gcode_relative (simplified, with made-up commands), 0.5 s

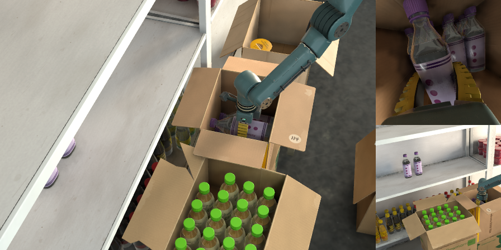R 185 151 746, 0 0 -100, 10 -100 0, 61. Base. Camera -78 1123 2057, 27 -55 -79, -92 -39 -5

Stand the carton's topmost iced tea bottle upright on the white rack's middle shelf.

G91 G1 X0.6 Y-0.1 Z108.7 A0.0 B0.0 C0.0 S51.6
